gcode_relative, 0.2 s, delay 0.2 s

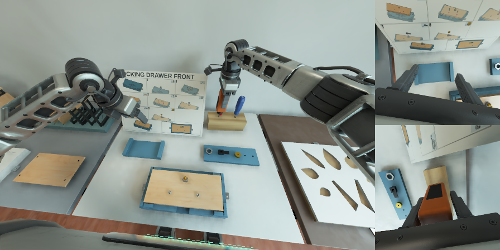R 585 -112 170, 0 0 -100, 100 6 0, 54. L 426 234 197, 33 -10 -94, -29 -96 0, 80. Base. Camera 117 7 533, 65 6 -76, 9 -100 0

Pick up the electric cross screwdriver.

G4 P0
